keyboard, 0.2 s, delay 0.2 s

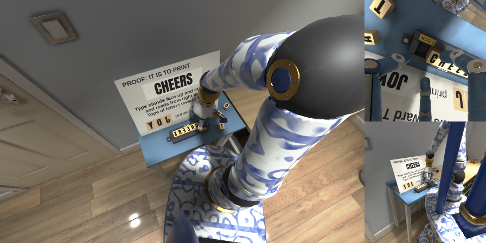R 87 614 323, -2 100 0, -95 -2 -30, 51, tips 0 -34 147, 29 17 147, -29 17 147. Base. Head 7 63. Camera 1493, 0 89 46, 100 0 0

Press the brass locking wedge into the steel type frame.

> d17 r10 w12 i1 e14
